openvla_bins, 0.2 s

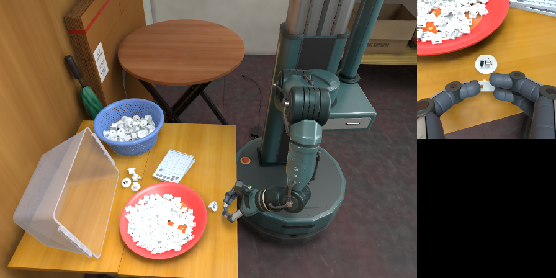R 47 197 927, -75 23 62, 26 -76 60, 10, tips 0 -13 108, 10 9 108, -10 13 110. Camera 826, -1 -71 -70

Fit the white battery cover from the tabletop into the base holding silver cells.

120 126 131 132 125 138 0 128 128 128 128 128 128 128 128 128
